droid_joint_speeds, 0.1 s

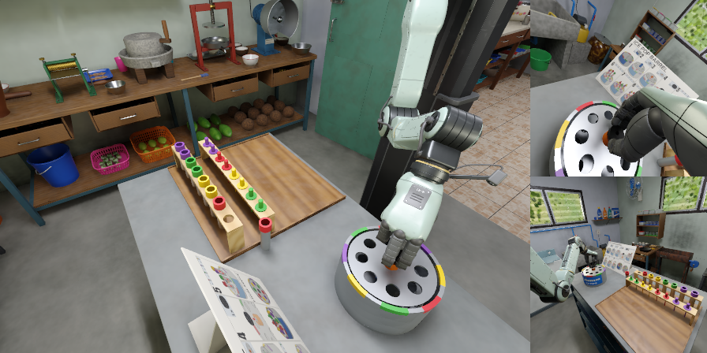R joints -53 15 109 -16 -90 24, 452 424 164, -1 1 -100, 91 41 0, 26, tips 19 33 148, 31 77 150, 8 80 150, -13 51 68. Torso joints 773. Camera 840 594 648, -32 -69 -65, -90 43 0

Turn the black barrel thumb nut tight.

[-0.35, 0.29, -0.43, -0.93, -0.60, 1.44, 0.90, 0.000, 0.000, 0.000, 0.000, 0.000, 0.000, 0.000, 0.000, 0.000, 0.000, 0.000, 0.000, 0.000]
